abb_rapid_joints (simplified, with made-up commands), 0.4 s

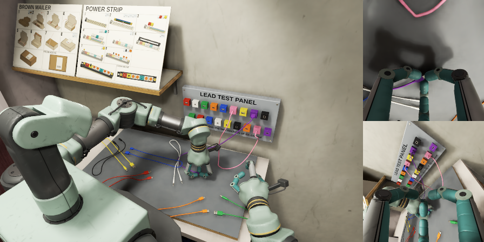R joints 66 67 -91 134 -14 -42 -72, 522 -173 185, 84 53 -13, -10 -7 -99, 22, tips 0 -19 133, 16 10 133, -16 10 133. L joints 90 12 -109 76 -110 85 -52, 552 38 19, 0 0 -100, -1 -100 0, 10, tips 0 11 131, 12 -6 132, -13 -6 132. Torso joints 325. Base. Camera -73 -357 799, 66 50 -56, 57 -82 -6
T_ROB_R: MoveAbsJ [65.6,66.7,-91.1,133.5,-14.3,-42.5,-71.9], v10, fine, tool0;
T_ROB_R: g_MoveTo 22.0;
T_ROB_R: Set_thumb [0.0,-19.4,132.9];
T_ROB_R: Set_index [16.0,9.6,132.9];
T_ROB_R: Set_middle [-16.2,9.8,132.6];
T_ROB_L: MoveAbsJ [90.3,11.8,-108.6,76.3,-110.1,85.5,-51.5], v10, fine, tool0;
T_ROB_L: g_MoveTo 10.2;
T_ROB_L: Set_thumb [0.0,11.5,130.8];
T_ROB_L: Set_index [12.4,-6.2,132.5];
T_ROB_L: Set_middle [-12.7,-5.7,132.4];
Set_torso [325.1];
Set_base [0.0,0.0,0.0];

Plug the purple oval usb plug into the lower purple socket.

T_ROB_R: g_MoveTo 21.7;
T_ROB_R: Set_thumb [0.0,-19.5,132.8];
T_ROB_R: Set_index [16.7,10.0,133.2];
T_ROB_R: Set_middle [-16.3,10.1,132.6];
T_ROB_L: MoveAbsJ [92.6,13.5,-106.3,84.7,-112.6,89.9,-23.4], v100, fine, tool0;
T_ROB_L: g_MoveTo 0.0;
T_ROB_L: Set_thumb [0.0,11.2,130.9];
T_ROB_L: Set_index [7.4,-4.8,129.9];
T_ROB_L: Set_middle [-7.7,-4.4,129.8];
Set_base [0.0,0.1,0.0];
